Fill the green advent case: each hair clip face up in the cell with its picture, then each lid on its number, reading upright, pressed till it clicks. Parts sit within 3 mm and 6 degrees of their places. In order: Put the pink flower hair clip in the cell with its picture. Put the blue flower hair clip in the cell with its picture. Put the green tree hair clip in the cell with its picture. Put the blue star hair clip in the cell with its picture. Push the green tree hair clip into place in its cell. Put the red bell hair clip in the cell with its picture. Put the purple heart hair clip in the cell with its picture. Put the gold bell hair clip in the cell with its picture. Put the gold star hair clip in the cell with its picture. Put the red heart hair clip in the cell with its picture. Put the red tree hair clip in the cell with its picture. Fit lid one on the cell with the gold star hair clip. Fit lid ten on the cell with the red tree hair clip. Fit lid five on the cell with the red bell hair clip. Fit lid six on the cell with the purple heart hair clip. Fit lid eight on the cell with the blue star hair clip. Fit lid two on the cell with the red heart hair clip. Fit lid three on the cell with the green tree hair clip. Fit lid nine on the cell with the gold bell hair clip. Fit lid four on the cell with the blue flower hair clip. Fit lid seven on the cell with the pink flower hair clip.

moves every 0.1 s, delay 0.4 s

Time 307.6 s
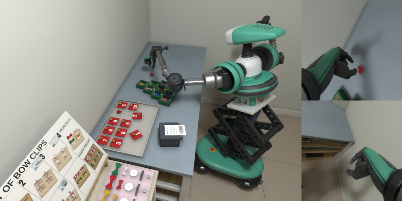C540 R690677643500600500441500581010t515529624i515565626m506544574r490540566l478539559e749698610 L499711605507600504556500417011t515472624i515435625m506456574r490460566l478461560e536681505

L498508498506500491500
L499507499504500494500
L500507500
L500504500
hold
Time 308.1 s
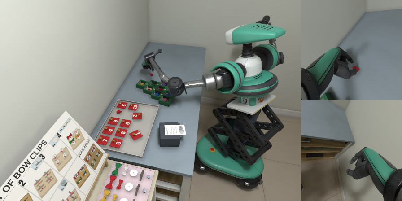C540 R690677643500600500441500581010t515529624i515565626m506544574r490540566l478539559e749698610 L498717605531593520555499417011t515472624i515435625m506456574r490460566l478461560e536686502

hold
hold
L499505499501500500500
L499510499501499500500
L499513499
L499512499500498500500e500500497
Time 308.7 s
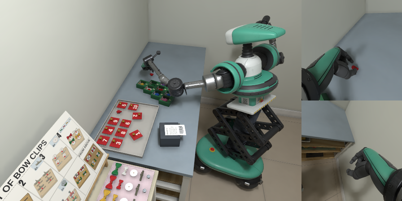C540 R690677643500600500441500581010t515529624i515565626m506544574r490540566l478539559e749698610 L498719605535591522555500417011t515472624i515435625m506456574r490460566l478461560e537688502

L499510499
L500505500
L501504500
L500502500
hold
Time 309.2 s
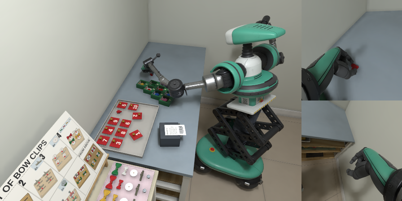C540 R690677643500600500441500581010t515529624i515565626m506544574r490540566l478539559e749698610 L498725604534591524557500418011t515472624i515435625m506456574r490460566l478461560e537689500

hold
hold
Lt500495500i500504500
hold
Lt500495500i500504500
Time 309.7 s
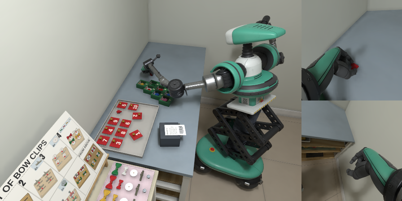C540 R690677643500600500441500581010t515529624i515565626m506544574r490540566l478539559e749698610 L498726604534591524557500418011t515472624i515435625m506456574r490460566l478461560e537689500

Lt499495500i500505500
Lt499497499i500502499
Lt500494498i501506498m500500497r500499498l501500498
Lr500500497
Lm500500497r500500497l501500497
Lm500500497r500500497
Lm500500497r500500497l500500497
hold
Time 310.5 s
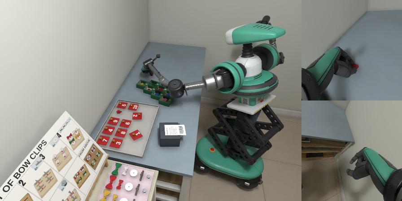C540 R690677643500600500441500581010t515529624i515565626m506544574r490540566l478539559e749698610 L498726604534591524557500418006t516468625i515438625m506456574r490460565l479461559e537689500

Lm500500497r500499498l500499498
L500501500
hold
hold
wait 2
L500500500
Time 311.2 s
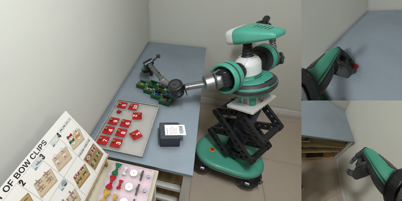C540 R690677643500600500441500581010t515529624i515565626m506544574r490540566l478539559e749698610 L498726604534591524557500418006t516468625i515438625m507456567r490459560l479460554e537689500

L500498500
L500495500
L500492500t500496499i500504499
L500487500
L501482500m500500501
L500477497500503500500r500500501
L499475491500507500500
L497477481500512499500
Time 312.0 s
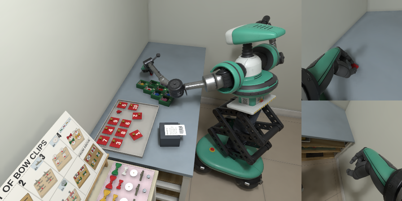C540 R690677643500600500441500581010t515529624i515565626m506544574r490540566l478539559e749698610 L498724604534591524557500418006t515468625i515438625m507456567r490459560l479460554e537689500

L496481469500516499500
L496487461500518500500
L495492457500519500500
L495496456500519499500
L495499456500519499500
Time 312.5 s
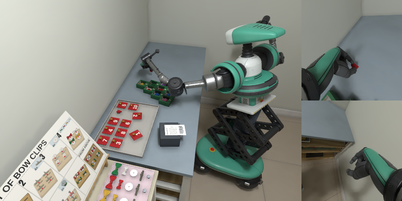C540 R690677643500600500441500581010t515529624i515565626m506544574r490540566l478539559e749698610 L497712599537591520547500412006t515468625i515438625m507456568r490459560l479460554e536686500

L495500456500519500500t500495499i501505499
L495501455500519500500t500494498m500500499r500499499
L496502456500519499500
L496504458499518499500
L496506463499517500500
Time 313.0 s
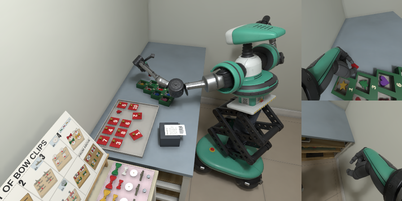C540 R690677643500600500441500581010t515529624i515565626m506544574r490540566l478539559e749698610 L495710576541591507515501401006t515468625i515438625m507456568r490459560l479460554e536684494

L497509471499514500500
L499511482499509499500
L500511492499505499500
L500509498t500496499i500504498
hold
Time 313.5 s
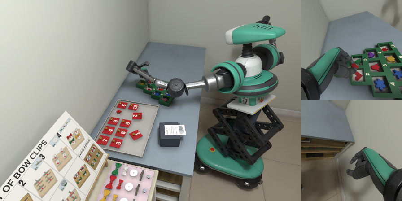C540 R690677643500600500441500581010t515529624i515565626m506544574r490540566l478539559e749698610 L493711555541591494484501401006t515467624i516437626m507456567r490458560l479460554e536682493

Lm500500501
Lt501496499r499500501
hold
L501502499
L501506499
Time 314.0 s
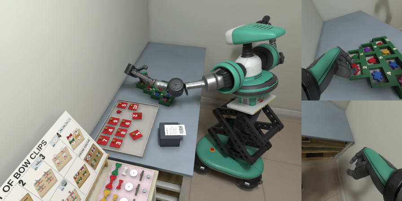C540 R690677643500600500441500581010t515529624i515565626m506544574r490540566l478539559e749698610 L493716552542590491478500403006t515468624i515437625m507456567r490458560l479460554e536683494

L501510499501499501500e500501492
L501512500
L501512500
L500511500
L500509500
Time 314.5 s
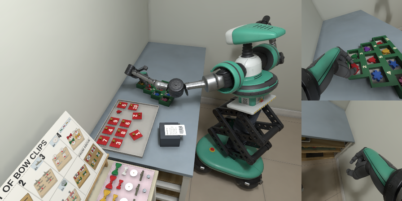C540 R690677643500600500441500581010t515529624i515565626m506544574r490540566l478539559e749698610 L493717551542590491478500403006t515468624i515437625m507456568r490458560l479460554e536683494

L500506500
L500503500
L500502500
hold
hold
